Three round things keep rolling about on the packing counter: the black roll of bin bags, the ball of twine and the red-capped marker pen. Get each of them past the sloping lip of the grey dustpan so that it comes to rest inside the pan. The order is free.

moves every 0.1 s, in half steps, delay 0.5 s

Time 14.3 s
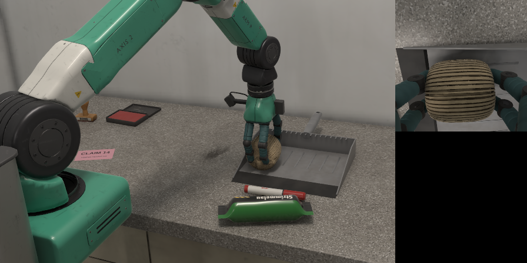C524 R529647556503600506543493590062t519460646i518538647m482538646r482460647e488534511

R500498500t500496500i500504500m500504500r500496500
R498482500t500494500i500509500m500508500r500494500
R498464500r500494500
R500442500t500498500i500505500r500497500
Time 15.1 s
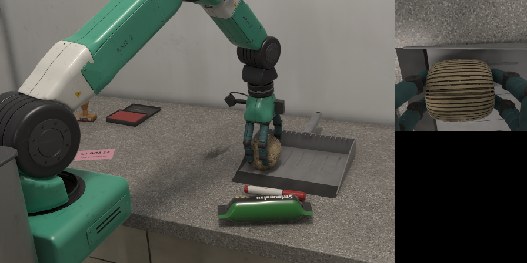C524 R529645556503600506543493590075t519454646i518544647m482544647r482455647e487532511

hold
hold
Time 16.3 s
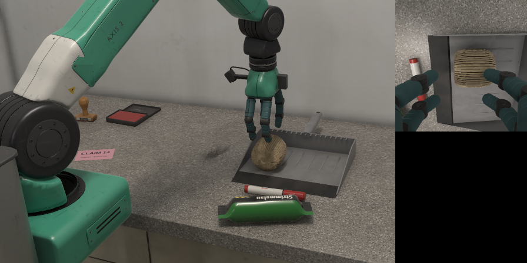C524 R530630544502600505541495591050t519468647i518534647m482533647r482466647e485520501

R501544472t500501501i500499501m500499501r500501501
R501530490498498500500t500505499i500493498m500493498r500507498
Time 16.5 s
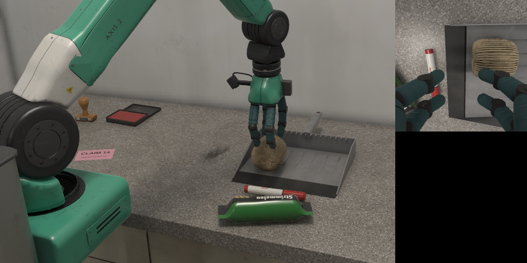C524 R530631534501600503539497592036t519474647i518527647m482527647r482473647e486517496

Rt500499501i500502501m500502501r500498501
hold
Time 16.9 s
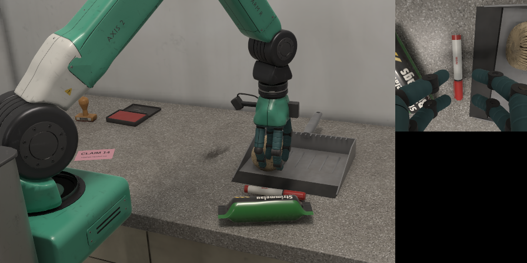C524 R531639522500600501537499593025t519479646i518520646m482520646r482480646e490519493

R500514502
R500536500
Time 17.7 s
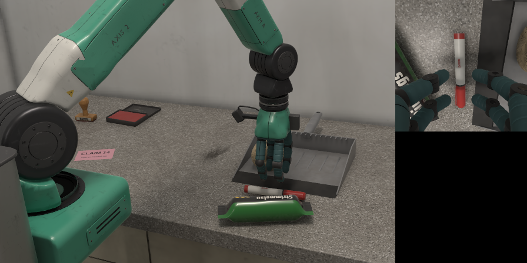C524 R531646522500600500537500593028t519478647i518522647m482521646r482478647e493524495

hold
hold
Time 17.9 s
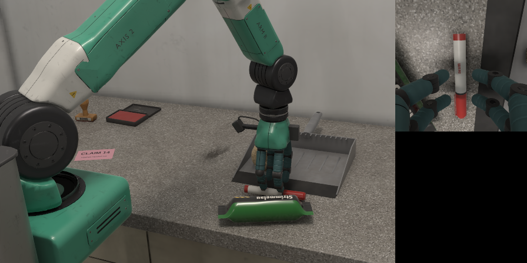C524 R531652522500600499537501593028t519478647i518522647m482521646r482478647e496527497

Rt500511500i500490500m500490500r500511500
Rt500504499i500495499m500495499r500505499
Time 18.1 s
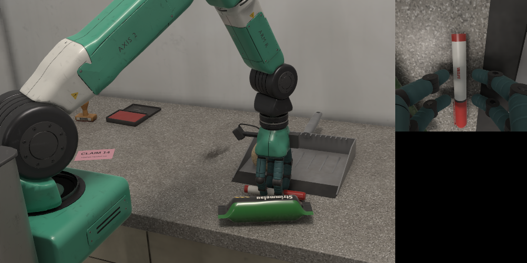C524 R531655522500600499537501593028t519478647i518522647m482521646r482478647e497529497

Rt500508497i500488496m500488496r500512496
Rt500511495i500483493m500483493r500517493
Rt500512496
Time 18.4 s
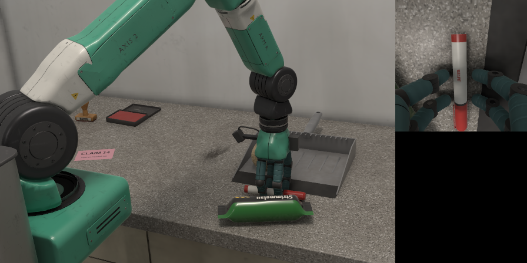C524 R531655522500600500537500593027t519478647i518521646m482521646r482478647e497530497

R500500500i500486495
R500488500
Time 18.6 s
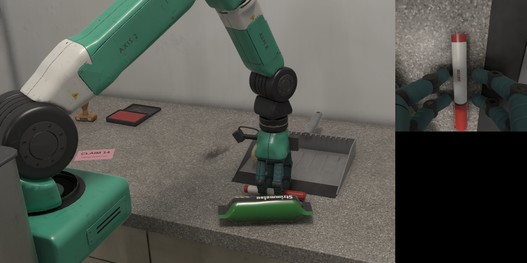C524 R531655522500600500537500593019t519483647i518518647m482518647r482482647e497530497

R500468500
R502440502i500485494
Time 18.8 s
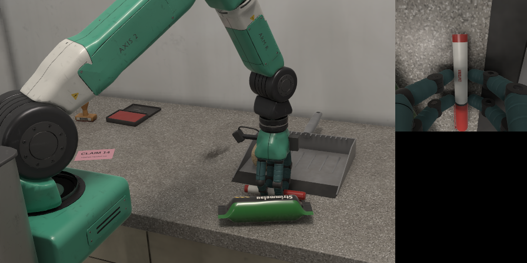C524 R531655522500600500537500593015t519484646i518515645m482515646r482485646e497530497

R504420504
R515410513
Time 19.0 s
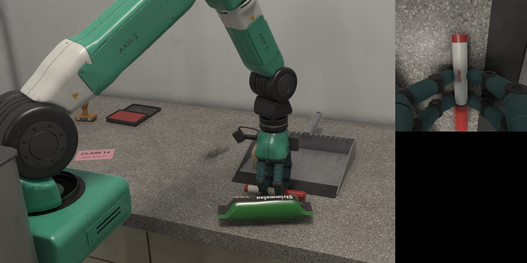C524 R531655522500600500537500593012t519486646i518514645m482514645r482486645e497530497

R531412525
R550430541500502500500
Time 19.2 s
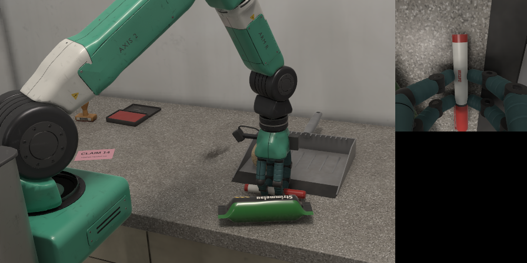C524 R531653522500600500537500593012t519486646i518514645m482514645r482486645e496528497

R568456555
R576484561
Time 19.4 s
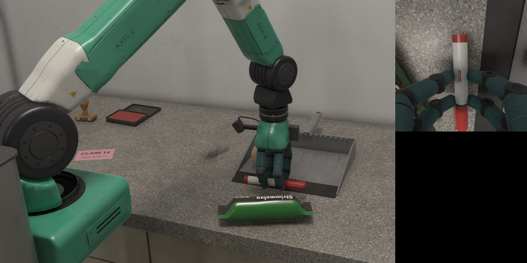C524 R531647522500600500537500593012t519486646i518514645m482514645r482486645e495526496

R576502559
R565514550
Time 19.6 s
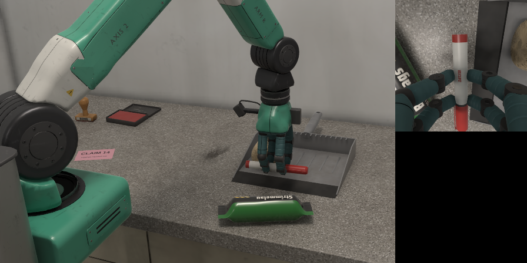C524 R534636524500600500537500593012t519486646i518514645m482514645r482486645e491520493

R548522537
R528522523
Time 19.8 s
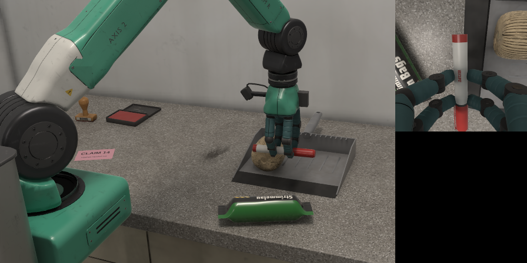C524 R540631529500600500538500593012t519486646i518514645m482514645r482486645e492522495

hold
hold
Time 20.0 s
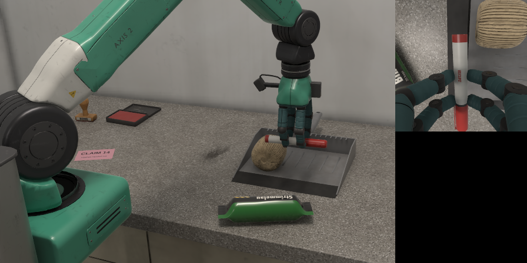C524 R548631535500600499538501593012t519486646i518514645m482514645r482486645e496528498

R500500500
hold
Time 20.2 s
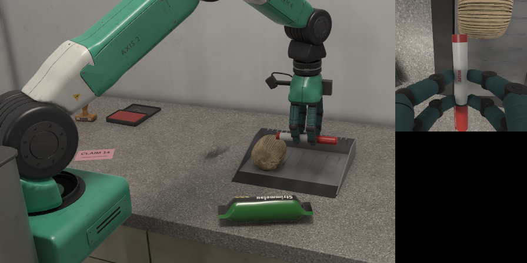C524 R553633539500600499538501593012t519486646i518514645m482514645r482486645e499535500

R500504500
R500524500
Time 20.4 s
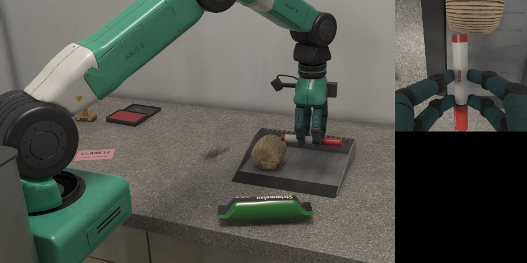C524 R555634541500600499538501593012t519486646i518514645m482514645r482486645e500538501

R500546498
R500564500
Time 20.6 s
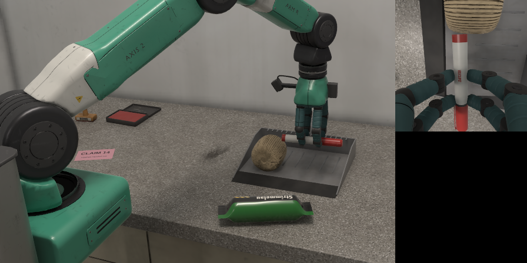C524 R554634541500600500538500593012t519486646i518514645m482514645r482486645e500538501

R500566500
R500558498
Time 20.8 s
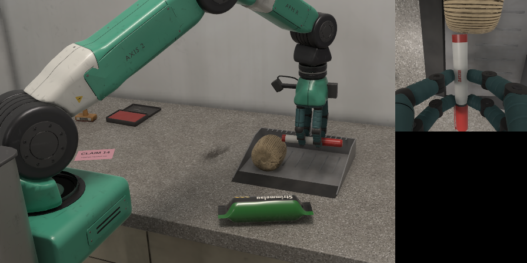C524 R555635541500600500538500593012t519486646i518514645m482514645r482486645e500538501

R500548498
R500538498
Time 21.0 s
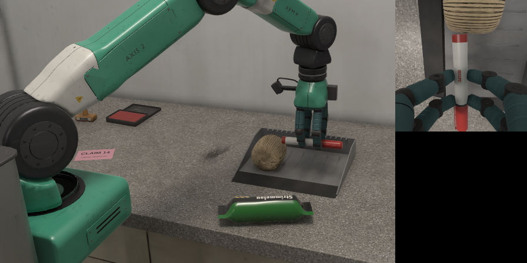C524 R554639541500600500538500593012t519486646i518514645m482514645r482486645e501540502

R500528500
R500516500
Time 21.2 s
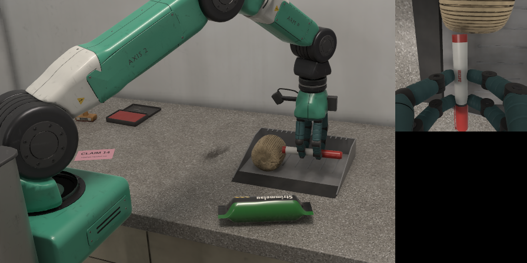C524 R555644541500600500538500593012t519486646i518514645m482514645r482486645e501542502

hold
hold
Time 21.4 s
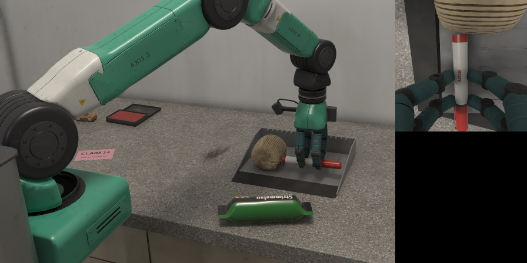C524 R555650540500600500538500593012t519486646i518514645m482514645r482486645e503547503

hold
Rt500505498i500492497m500492497r500508497
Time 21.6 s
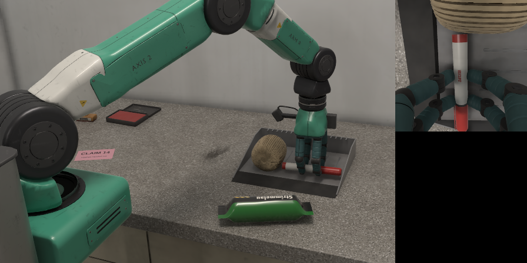C524 R554653540500600500538500593012t519486646i518514645m482514645r482486645e504548504

R500502500t500501500i500499500m500499500r500501500
Rt500498500i500502500m500502500r500498500
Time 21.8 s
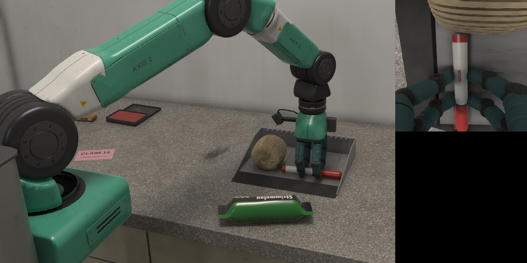C524 R555654540500600500538500593012t519486646i518514645m482514645r482486645e504549504

Rt500496500i500504500m500504500r500496500
Rt500493500i500506500m500506500r500493500
Rt500492501i500507501m500507501r500492501
Rt500492501i500505501m500505501r500492501
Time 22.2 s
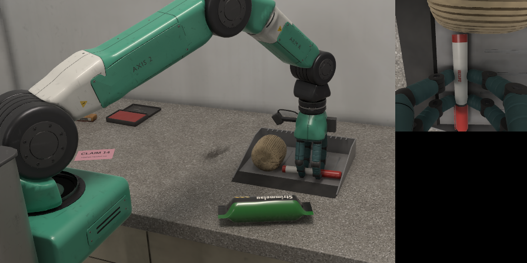C524 R555654540500600500538500593012t519486646i518514645m482514645r482486646e504549504

R500486500t500484501i500513501m500512501r500484501
R500460500t500470499i500527500m500522500r500470499
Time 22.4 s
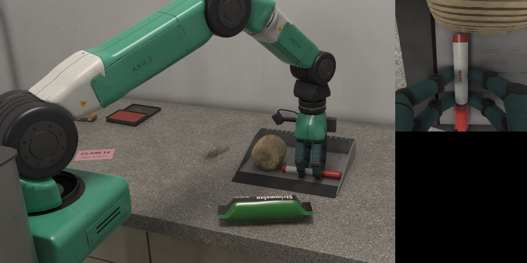C524 R555654540500600500538500593015t519485646i518516646m482516646r482484646e504549504

R498426498t500477499i500524499m500521500r500476499
R493400493500498500500t500490500i500514500r500488500
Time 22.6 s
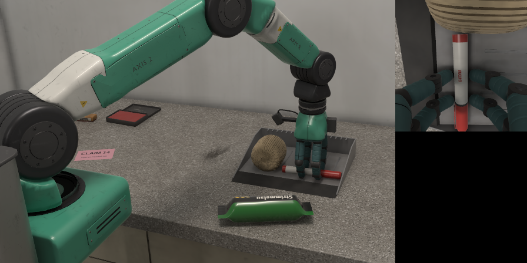C524 R555654540500600500538500593024t519480646i518520646m482520646r482480646e504549504

R483398476500492500500t500501501r500499501
R467414449500486500500r500502501
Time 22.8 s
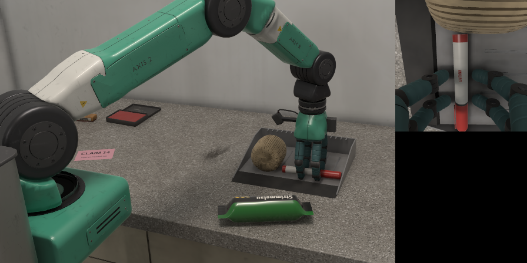C524 R554654540500600500538500593034t519474647i518524647m482524647r482474646e504549504

R448444423500480500500t500502500i500499500r500502500
R438472408500478500500
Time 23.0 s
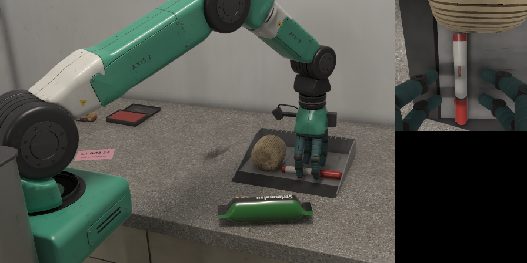C524 R555649540500600500538500593064t519458646i518537647m482535647r482460647e503547503

R436492400500476502500
R434500400498476502500
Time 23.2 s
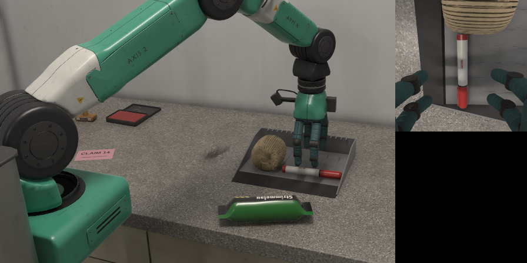C524 R553637539500600500536500593077t519453647i518546647m482544647r482453647e500537500

R434502400498478500500
R436506404498480500500
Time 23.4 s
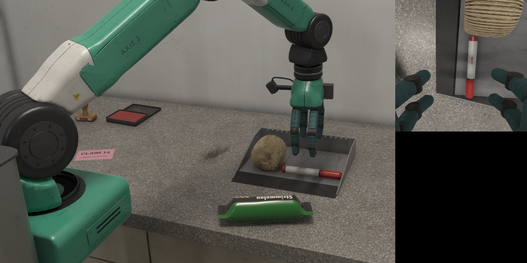C524 R550631534501600500532500595076t519454647i518546647m482544647r482454647e498532498

R445514417500482500500
R462524440500486502500
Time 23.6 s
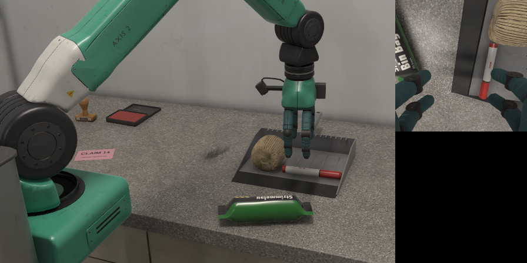C524 R544629524501600500524499597074t519455647i518545647m482544647r482455647e494522493

R476526466498492502500
R490516485
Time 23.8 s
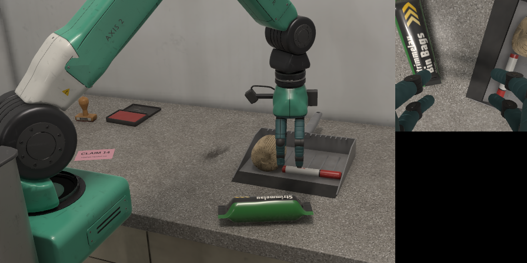C524 R536629512501600500514500599074t519455647i518545647m482544647r482455647e489513485

hold
R500500500500500500500
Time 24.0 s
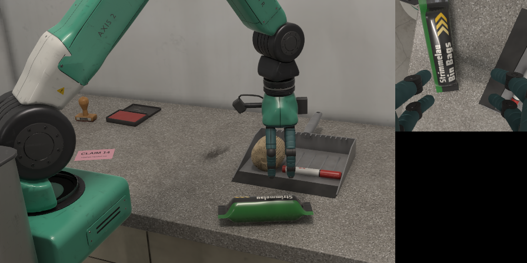C524 R531630505501600500509500600074t519455647i518545647m482544647r482455647e488511482

hold
hold
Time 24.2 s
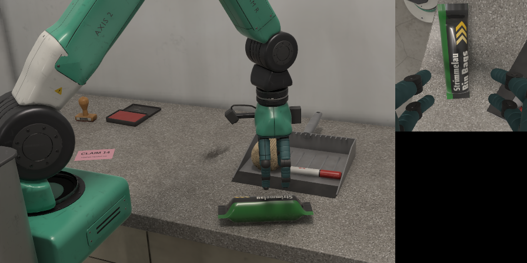C524 R527633499500600501504499600074t519455647i518545647m482544647r482455647e488509479

R500520500
R502542500
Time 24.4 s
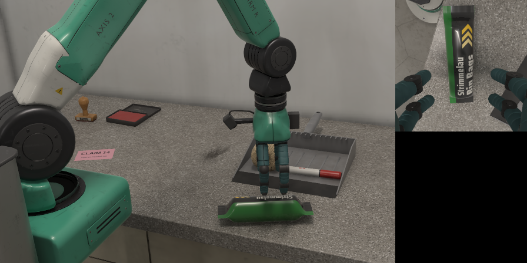C524 R527634498500600500504500600074t519455647i518545647m482544647r482455647e488509479

R504558500
R506556499
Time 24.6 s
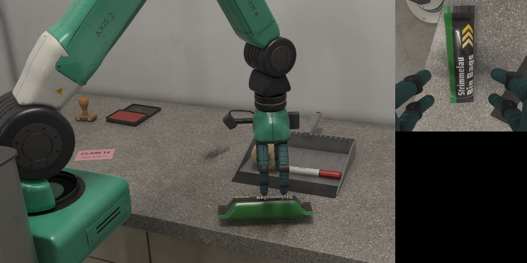C524 R527634498500600500504500600074t519455647i518545647m482544647r482455647e488509479

R504550500
R502544500
R502536500
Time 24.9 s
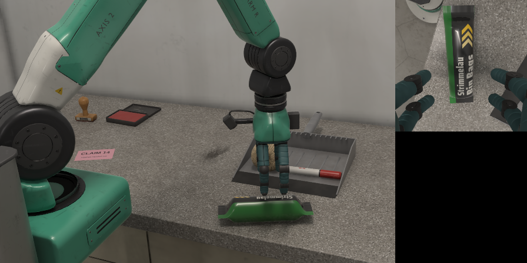C524 R527636498500600500504500600074t519455647i518545647m482544647r482455647e490511480

R502526500
R502514500
